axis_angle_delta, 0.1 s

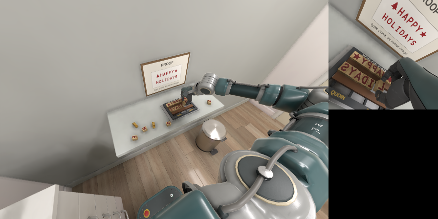R 465 -383 901, 0 -1 -100, 100 -4 0, 11, tips 15 29 124, 15 64 125, 6 45 62, -10 42 56, -22 42 51. Camera 119 -43 1384, 56 -31 -77, -49 -87 0

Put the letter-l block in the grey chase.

position: 0.0 0.1 -0.6; rotation: 0.29 0.13 -0.95 0.1; gripper: 0.0; thumb: 0.1 0.9 -0.3; index: 0.1 -0.9 -0.2; middle: 0.0 0.0 0.0; ring: 0.0 0.0 0.0; little: 0.1 -0.1 0.1
